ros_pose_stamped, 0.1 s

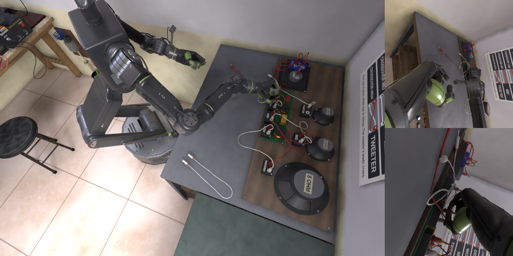R 568 -560 55, 26 -90 -34, 96 26 4, 0, tips 17 36 106, 19 55 109, 7 45 63, -10 43 56, -21 42 51. L 357 -241 133, 20 -97 -11, -83 -23 51, 4, tips 17 -33 107, 18 -61 108, 7 -43 74, -10 -40 66, -21 -40 59. Base. Camera 21 -845 807, 16 44 -88, 86 -50 -9
right_pose: {position: {x: 0.5679, y: -0.5600, z: 0.0553}, orientation: {x: 0.506, y: 0.644, z: -0.333, w: 0.467}}
right_gripper: {position: 0.0000}
right_thumb: {thumb_x: 0.0172, thumb_y: 0.0359, thumb_z: 0.1060}
right_index: {index_x: 0.0185, index_y: 0.0553, index_z: 0.1088}
right_middle: {middle_x: 0.0067, middle_y: 0.0448, middle_z: 0.0628}
right_ring: {ring_x: -0.0098, ring_y: 0.0431, ring_z: 0.0562}
right_little: {little_x: -0.0214, little_y: 0.0419, little_z: 0.0514}
left_pose: {position: {x: 0.3574, y: -0.2411, z: 0.1331}, orientation: {x: 0.683, y: -0.300, z: 0.385, w: 0.543}}
left_gripper: {position: 0.0040}
left_thumb: {thumb_x: 0.0174, thumb_y: -0.0332, thumb_z: 0.1065}
left_index: {index_x: 0.0180, index_y: -0.0611, index_z: 0.1076}
left_middle: {middle_x: 0.0066, middle_y: -0.0433, middle_z: 0.0737}
left_ring: {ring_x: -0.0096, ring_y: -0.0402, ring_z: 0.0656}
left_little: {little_x: -0.0214, little_y: -0.0395, little_z: 0.0592}
base: {forward: 0.0000, left: 0.0000, turn_left: 0.000}

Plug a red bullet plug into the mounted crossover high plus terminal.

right_pose: {position: {x: 0.5678, y: -0.5608, z: 0.0428}, orientation: {x: 0.506, y: 0.646, z: -0.334, w: 0.463}}
right_thumb: {thumb_x: 0.0208, thumb_y: 0.0531, thumb_z: 0.0951}
right_index: {index_x: 0.0226, index_y: 0.0375, index_z: 0.0969}
right_middle: {middle_x: 0.0067, middle_y: 0.0448, middle_z: 0.0626}
right_ring: {ring_x: -0.0101, ring_y: 0.0427, ring_z: 0.0563}
right_little: {little_x: -0.0214, little_y: 0.0416, little_z: 0.0512}
left_pose: {position: {x: 0.3575, y: -0.2413, z: 0.1329}, orientation: {x: 0.684, y: -0.300, z: 0.385, w: 0.543}}
left_gripper: {position: 0.0038}
left_thumb: {thumb_x: 0.0173, thumb_y: -0.0326, thumb_z: 0.1064}
left_index: {index_x: 0.0180, index_y: -0.0609, index_z: 0.1076}
left_middle: {middle_x: 0.0066, middle_y: -0.0437, middle_z: 0.0731}
left_little: {little_x: -0.0210, little_y: -0.0395, little_z: 0.0587}
